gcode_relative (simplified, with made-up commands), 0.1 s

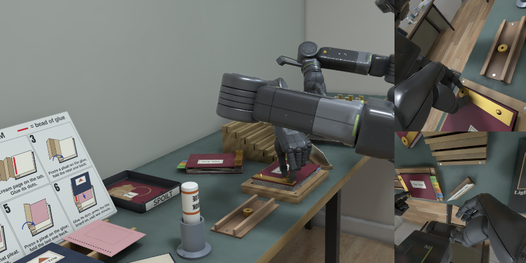R 417 -279 182, -69 71 -12, 17 0 -98, 26, tips 16 26 125, 21 67 126, 4 67 125, -12 68 121, -27 69 110. L 378 51 59, 0 -1 -100, 78 -62 0, 9, tips 16 -30 124, 15 -63 125, 7 -45 62, -10 -43 56, -22 -42 51. Base. Camera -93 1082 495, 57 -78 -26, -82 -57 -6

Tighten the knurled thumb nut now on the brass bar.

T1 G91 G1 X0.3 Y0.3 Z0.0
T2 G91 G1 X0.1 Y0.1 Z0.4 A0.0 B0.1 C-5.8 S0.0
